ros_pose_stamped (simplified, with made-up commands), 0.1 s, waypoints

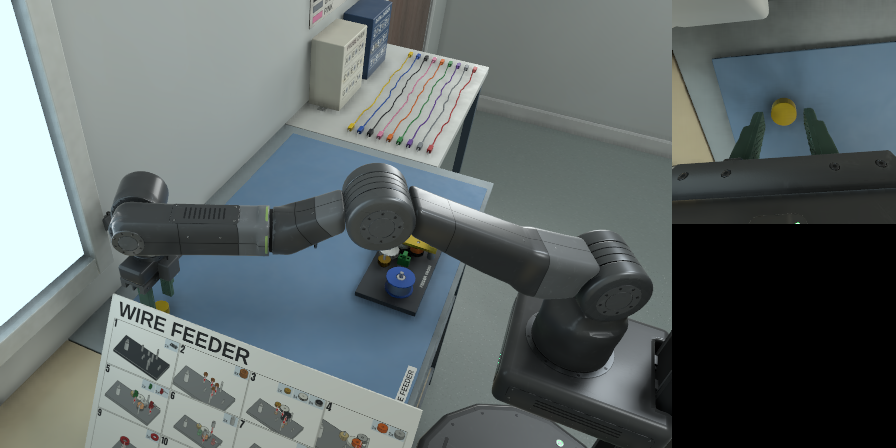R 777 293 894, 0 0 -100, 1 -100 0, 42. Base. Camera 253 843 1688, 26 -72 -64, -92 -39 7
pose: {position: {x: 0.7768, y: 0.2928, z: 0.8936}, orientation: {x: -1.000, y: -0.003, z: 0.000, w: 0.001}}
gripper: {position: 0.0420}
base: {forward: 0.0000, left: 0.0000, turn_left: 0.000}

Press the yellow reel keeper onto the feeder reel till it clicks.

pose: {position: {x: 0.7765, y: 0.2930, z: 0.8733}, orientation: {x: -1.000, y: -0.003, z: -0.001, w: 0.002}}
base: {forward: 0.0004, left: 0.0001, turn_left: -0.001}
